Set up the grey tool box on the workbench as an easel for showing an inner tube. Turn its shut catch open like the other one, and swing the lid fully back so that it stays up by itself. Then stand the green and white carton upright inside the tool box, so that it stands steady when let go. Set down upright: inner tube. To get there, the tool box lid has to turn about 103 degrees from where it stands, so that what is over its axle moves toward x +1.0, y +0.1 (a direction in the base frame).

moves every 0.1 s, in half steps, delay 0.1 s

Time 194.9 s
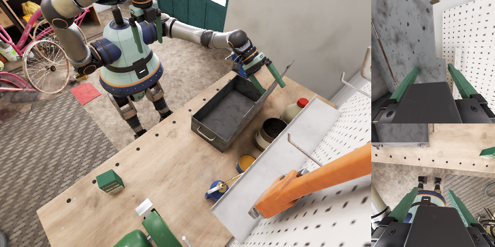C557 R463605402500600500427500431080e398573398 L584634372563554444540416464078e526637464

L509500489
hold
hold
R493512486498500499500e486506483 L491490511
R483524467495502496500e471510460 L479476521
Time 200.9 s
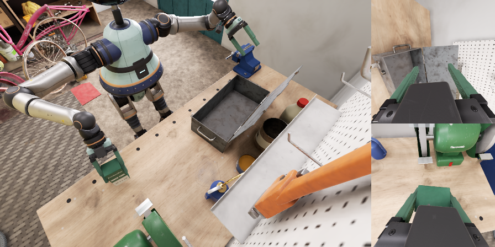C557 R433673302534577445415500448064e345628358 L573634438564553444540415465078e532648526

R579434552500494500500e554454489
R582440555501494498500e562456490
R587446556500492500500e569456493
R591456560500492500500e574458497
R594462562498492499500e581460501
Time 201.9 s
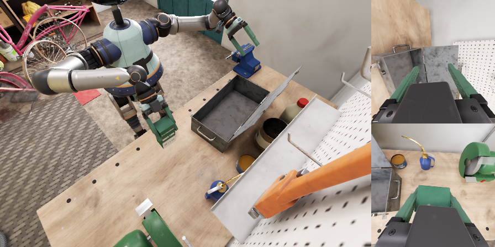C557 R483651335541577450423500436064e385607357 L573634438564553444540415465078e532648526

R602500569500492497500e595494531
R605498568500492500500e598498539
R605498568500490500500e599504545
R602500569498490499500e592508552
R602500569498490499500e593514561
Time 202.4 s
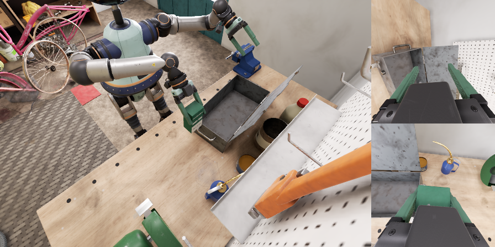C557 R511651353545577454429500430064e412605367 L573634438564553444540415465078e532648526

R600498567498492499500e589520568
R593498561500492500500e582526573
R570498544500494500500e560524562
R546498529500496497500e540518542
R521498513e518508518
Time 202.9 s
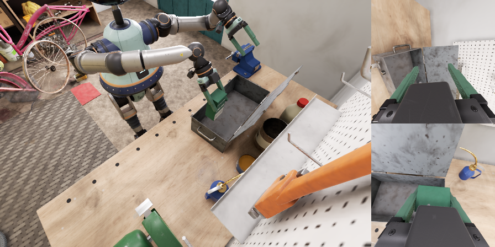C557 R535651369547577457433500426064e435611385 L573634438564553444540415465078e532648526

R506498502e505500507
hold
hold
hold
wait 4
R500522497
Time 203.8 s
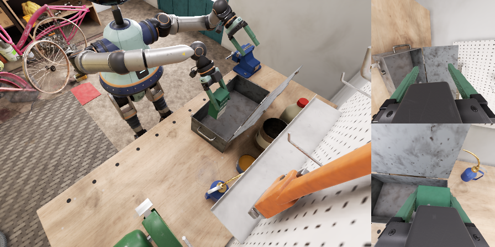C557 R536651370549576457434500425064e437612388 L573634438564553444540415465078e532648526

R501546496
R502574494
R501592496
R500602497
R499600502e508540491
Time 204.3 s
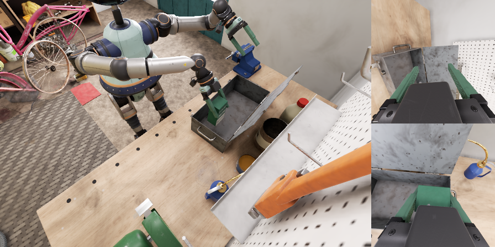C557 R537666369548576457434500425064e437618385 L573634438563553444540415465078e532648526

R499590502502498501500e508534497
R499576504
R499550502
R499528502
R498510499
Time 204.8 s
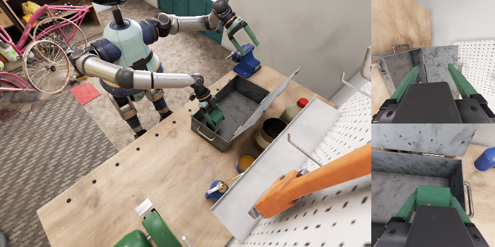C557 R537688369549577458434500425064e439628383 L573634438563553444540415465078e532648526

hold
hold
R500500500
hold
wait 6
R500500500500500500516
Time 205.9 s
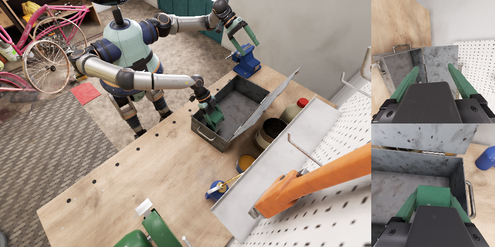C557 R537689369548577458434500425064e439629383 L573634438564553444540415465078e532648526

hold
hold
hold
hold
R496490502
R491476508
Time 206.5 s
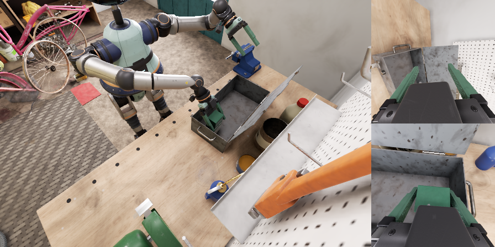C557 R537689369548577458434500425080e439629383 L573634438564553444540415465078e532648526

R481456516
R475438523
R466426521
R453424518e465438483
R436430511
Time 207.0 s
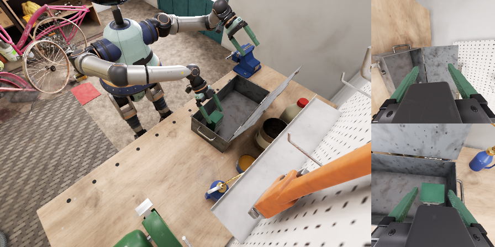C557 R531676374549576458434500425080e434619380 L573634438563553444540415465078e532648526

R414434502
R405440497
R405442495
R422454496e432462478
R444468497
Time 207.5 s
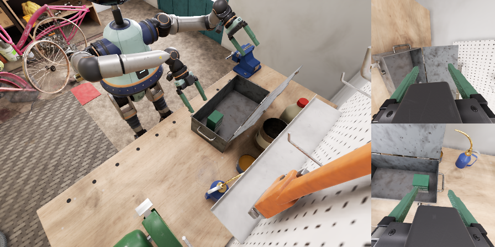C557 R509658374549576458434500424080e415604370 L573634438563553444540415465078e532648526

R470484498
R489494498
hold
hold
hold
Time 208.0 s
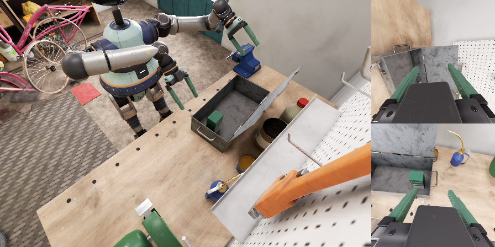C557 R501653374549577458434500425080e408600368 L573634438564553444540415465078e532648526

hold
hold
hold
hold
hold
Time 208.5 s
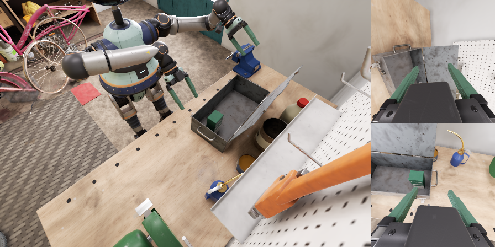C557 R501653374549577458434500425080e408601368 L573634438564553444540415465078e532648526

hold
hold
hold
hold
hold
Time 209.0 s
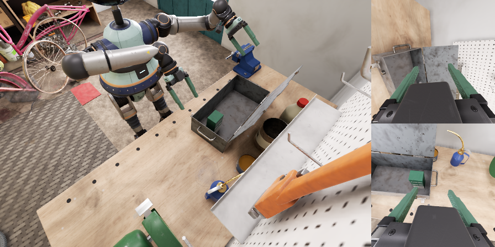C557 R501653374549577458434500425080e408601368 L573634438564553444540415465078e532648526

done
